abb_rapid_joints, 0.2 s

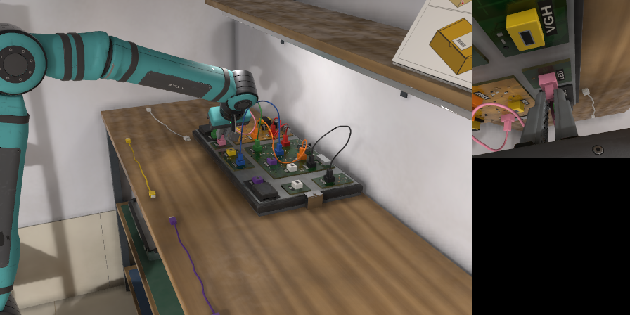R joints 10 10 101 44 66 -95, 784 16 69, 25 60 -76, -92 38 0, 9. Base. Camera -135 -1011 616, 63 66 -41, 72 -69 -1
MoveAbsJ [9.9,10.0,101.1,43.6,65.7,-95.0], vmax, fine, tool0;
g_MoveTo 8.9;
Set_base [0.0,0.0,0.0];

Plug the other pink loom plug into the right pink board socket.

MoveAbsJ [11.8,10.6,103.6,51.9,66.3,-101.5], vmax, fine, tool0;
g_MoveTo 0.0;
Set_base [0.1,0.1,0.0];
